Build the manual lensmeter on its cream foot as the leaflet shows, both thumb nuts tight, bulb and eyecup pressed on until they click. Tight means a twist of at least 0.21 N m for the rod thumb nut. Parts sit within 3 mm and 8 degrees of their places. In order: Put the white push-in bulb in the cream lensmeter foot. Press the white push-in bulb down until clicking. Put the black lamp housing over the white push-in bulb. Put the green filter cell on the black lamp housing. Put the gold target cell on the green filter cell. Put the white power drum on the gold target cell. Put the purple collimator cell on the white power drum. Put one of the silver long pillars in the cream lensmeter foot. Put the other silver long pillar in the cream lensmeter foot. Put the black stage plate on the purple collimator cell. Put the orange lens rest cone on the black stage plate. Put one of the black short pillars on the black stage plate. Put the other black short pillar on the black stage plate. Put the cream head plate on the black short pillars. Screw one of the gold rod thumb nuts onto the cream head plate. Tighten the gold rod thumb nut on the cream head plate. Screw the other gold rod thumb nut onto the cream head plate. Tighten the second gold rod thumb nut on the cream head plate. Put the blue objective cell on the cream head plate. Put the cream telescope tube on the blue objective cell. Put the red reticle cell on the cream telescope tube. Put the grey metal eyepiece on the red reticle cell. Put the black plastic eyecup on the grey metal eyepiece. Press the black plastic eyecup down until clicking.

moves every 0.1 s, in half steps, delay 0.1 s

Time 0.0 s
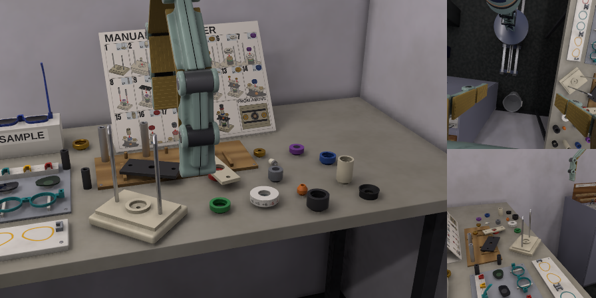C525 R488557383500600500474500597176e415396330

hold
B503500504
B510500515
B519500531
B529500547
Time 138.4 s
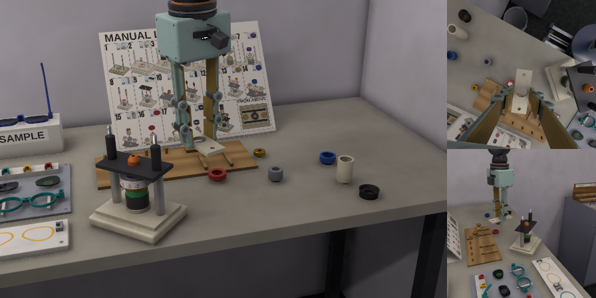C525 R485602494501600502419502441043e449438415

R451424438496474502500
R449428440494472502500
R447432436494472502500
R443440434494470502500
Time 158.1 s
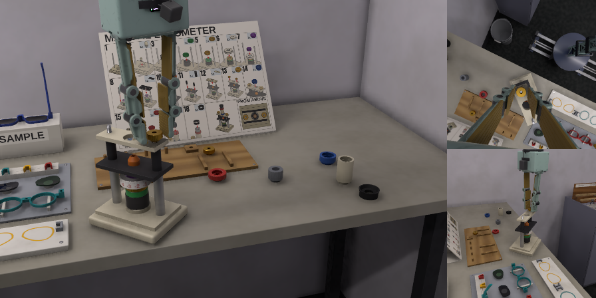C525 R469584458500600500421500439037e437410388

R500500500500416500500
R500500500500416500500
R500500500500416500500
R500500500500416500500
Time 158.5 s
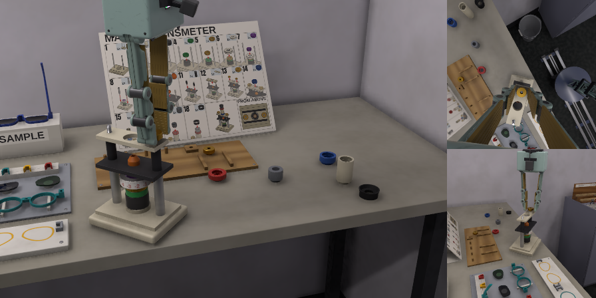C525 R469584458500600500471500404037e437411388

R500500500500418500500
R500500500500428500500
R500500500500444500500
R500500500500466500500
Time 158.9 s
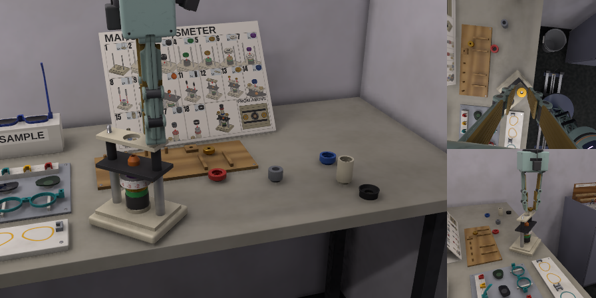C525 R469584458500600500529500404037e437411388

hold
R500500498500498500500
hold
R500500500500500500463
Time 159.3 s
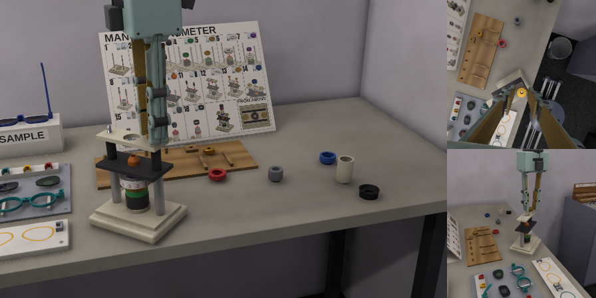C525 R469584458500600500543500410037e437411388

hold
hold
hold
hold
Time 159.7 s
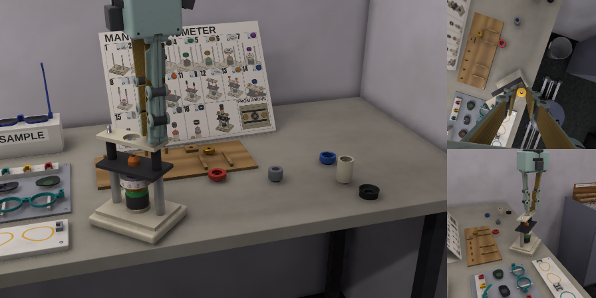C525 R469584458500600500543500410027e437411388

hold
R500500500500518500500
R500502500500536500500
R500502500500558500500
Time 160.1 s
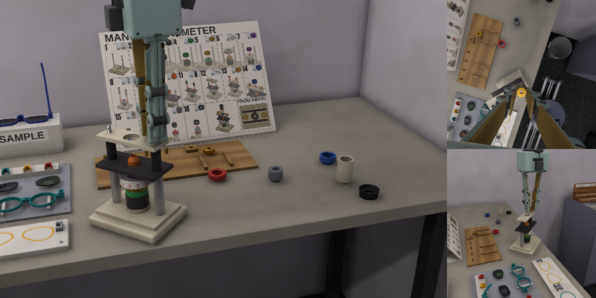C525 R469584458500600500539500408026e437411388

R500502500500574500500
R500502500500584500500
R500502500500584500500
R500502500500584500500
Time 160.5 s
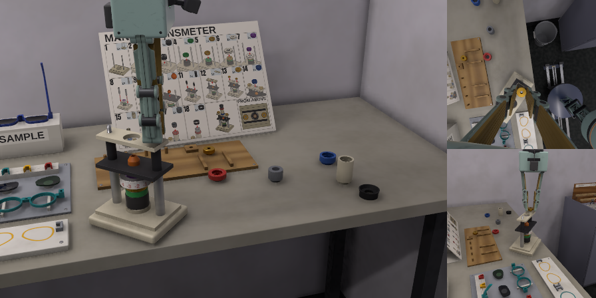C525 R469584458500600500490500401026e437411388

R500502500500584500500
R500502500500584500500
R500500500500584500500
R500500498500584500500
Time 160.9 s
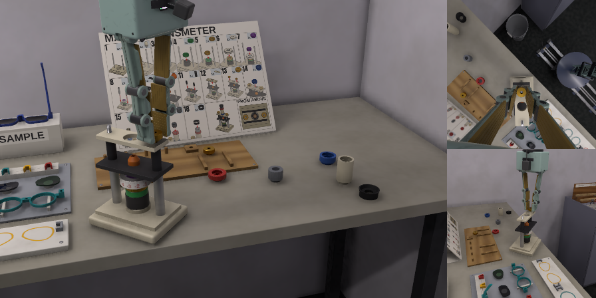C525 R469584458500600500434500425026e437411388

R500500498500584500500
R500500498500584500500
R500500498500584500500
R500500498500584500500
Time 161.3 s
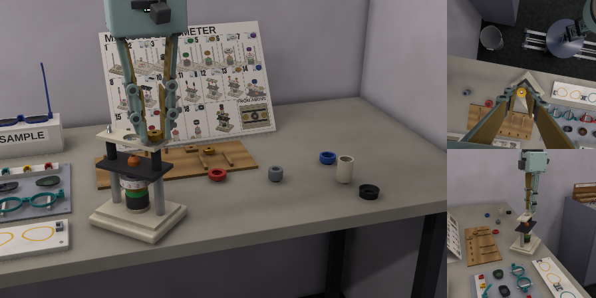C525 R470585458500600500403500477026e437411388

R498500498500584500500
R498500498500584500500
R498500498500584500500
R498500498500584500500
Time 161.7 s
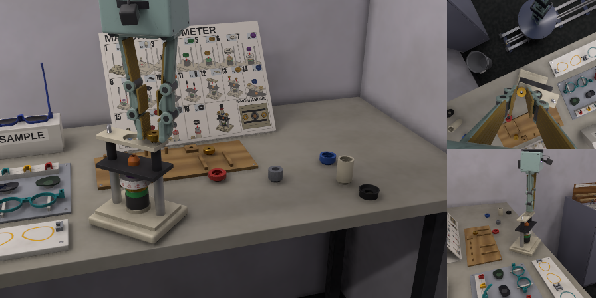C525 R470585458500600500407500538026e437411388

R498500498500584500500
R498500498500584500500
R498500498500584500500
R498500498500582502500
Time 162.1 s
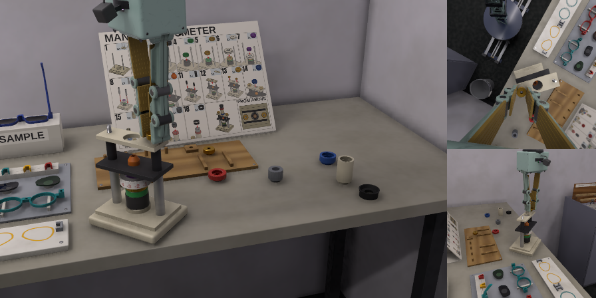C525 R470585458501600500446500584026e437411388

R498500500500582502500
R498500500500584502500
R498500500500584500500
R498500500500584500500
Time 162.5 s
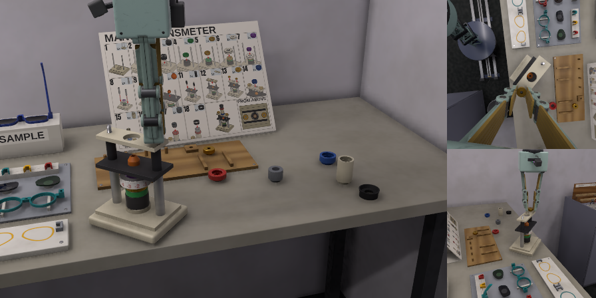C525 R470585458500600500505500600026e437411388

R498500500500584500500
R498500500500584502500
R498500500500584502500
R498500500500584500500
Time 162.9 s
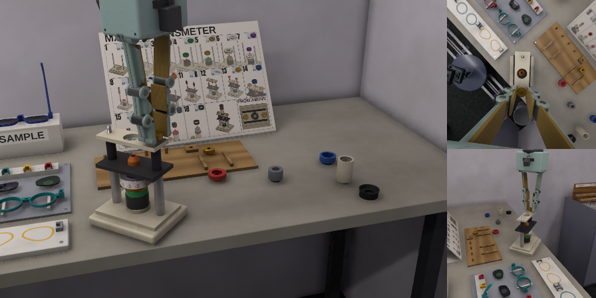C525 R470585458500600500562500578026e437411388

R498500500500584500500
R498500500500584500500
R498500500502584500500
R498500502502574500500
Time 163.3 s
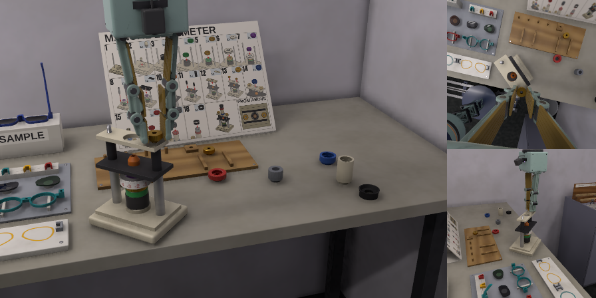C525 R470585458500600499596500528026e437411388

R498500502502556500500
R498500502500536500500
hold
hold
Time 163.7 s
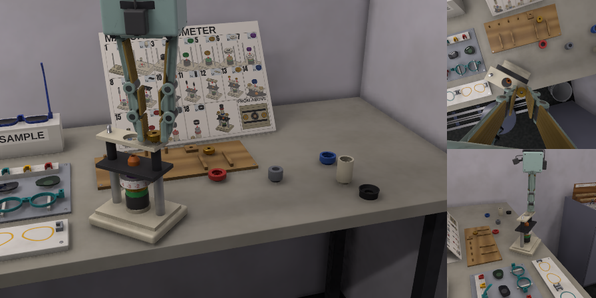C525 R470585458500600500599500485026e437411388

hold
R498500502500500500510
hold
hold
hold
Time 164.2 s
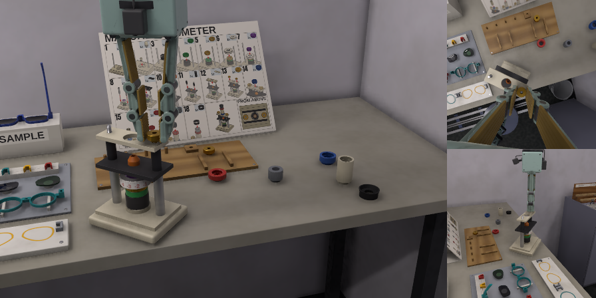C525 R470585458500600499599500483026e437411388

R500500500
hold
hold
hold
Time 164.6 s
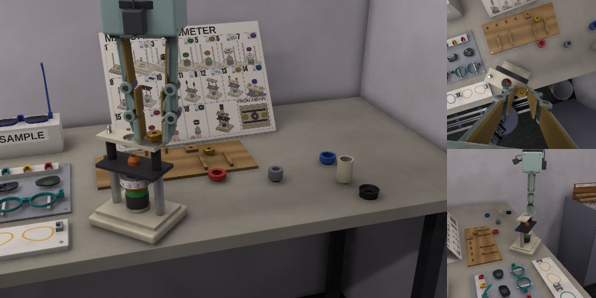C525 R469585458500600500599500483037e437411388

R500500500500482500500
R500500500500464500500
R500500500500442500500
R500500500500424500500
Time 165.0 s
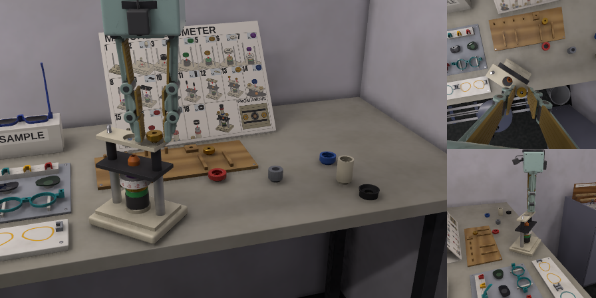C525 R469585458500600500600500501037e437411388

R500500500500416500500
R500500500500416500500
R500500500500416500500
R500500500500416500500
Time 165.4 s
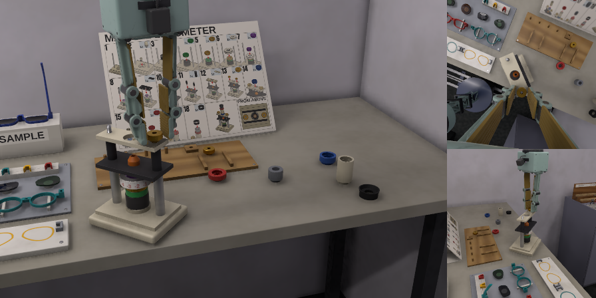C525 R469585458500600500582500558037e437411388

R500500500500416500500
R500500500500416500500
R500500500500416502500
R500500500500416500500
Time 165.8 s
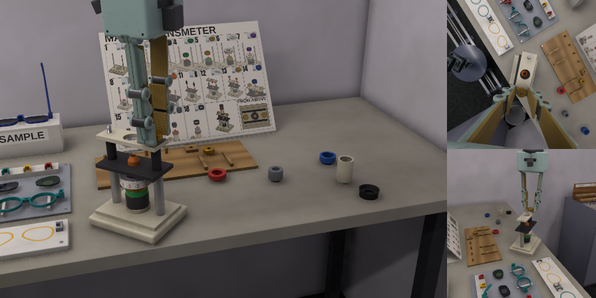C525 R469585458500600500533500594037e437411388

R500500500500416500500
R498500500500416500500
R500500500500416500500
R500500500500416500500
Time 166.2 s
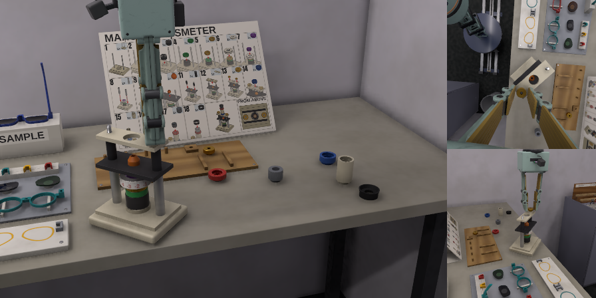C525 R469585458500600500471500596037e437411388

R500500500500418500500
R502500500500416500500
R500500500500416500500
R500500500500416500500
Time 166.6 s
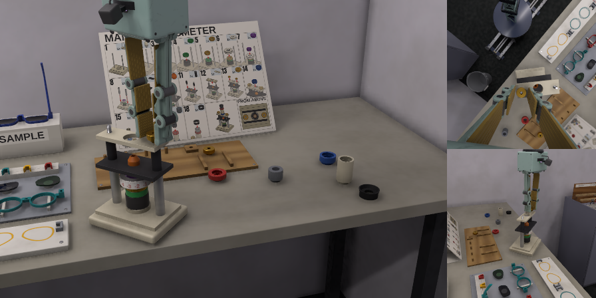C525 R469585458500600500421500562037e437411388

R500500500500416500500
R500500500500416500500
R500500500500416500500
R500500500500416498500
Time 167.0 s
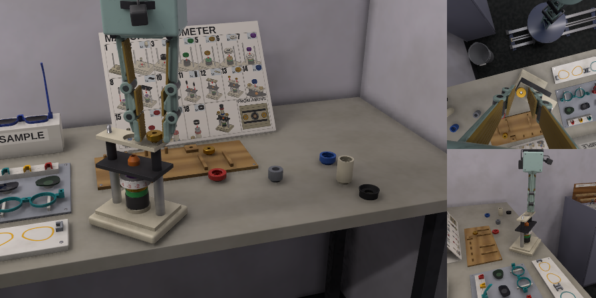C525 R469585458500600500400500504037e437411388

R500500500500416498500
R500500500500416500500
R500500500500418500500
R500500500500418500500
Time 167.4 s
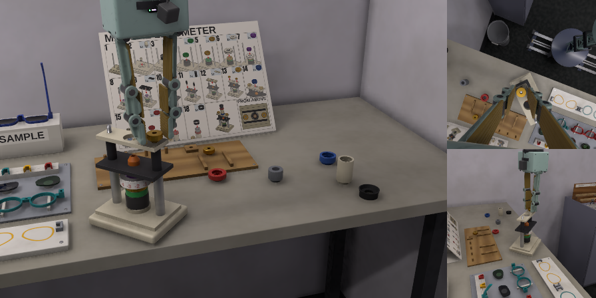C525 R469585458500600500416500446037e437411388

R500500500500416500500
R500500500500416500500
R500500500500416500500
R500500500500416500500
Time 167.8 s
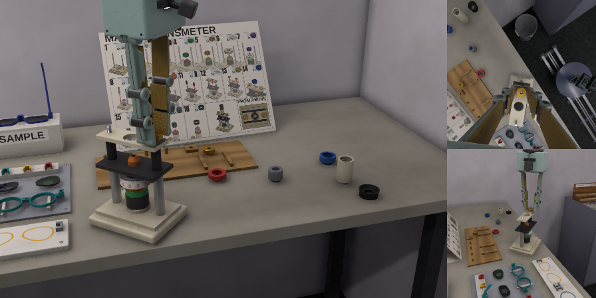C525 R469585458500600500463500407037e437411388

R500500500500416500500
R500500500500416500500
R500500500500426500500
R500500500500442500500
